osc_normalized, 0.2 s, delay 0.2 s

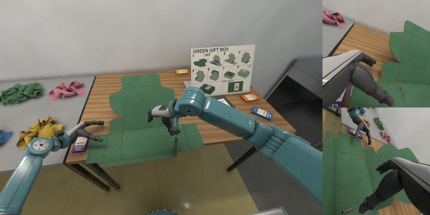R 463 -55 901, -1 0 -100, 71 71 0, 96, tips 15 -12 123, 21 106 124, 4 107 125. L 530 230 825, 7 -87 -49, -97 -17 17, 96, tips 16 13 123, 21 -105 124, 4 -106 125. Base. Head -8 47. Camera 149 -12 1359, 67 -10 -73, -15 -99 0

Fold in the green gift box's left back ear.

[0.002, 0.005, -0.184, 0.000, 0.000, 0.000, -1.00, 0.000, 0.000, 0.000, 0.000, 0.000, 0.000, 0.000, 0.000, 0.000, 0.001, 0.002, -0.003, 0.000, 0.000, 0.000, -1.00, 0.000, 0.000, 0.000, 0.000, 0.000, 0.000, 0.000, 0.000, 0.000, 0.000, 0.000, 0.000, 0.000, 0.000]
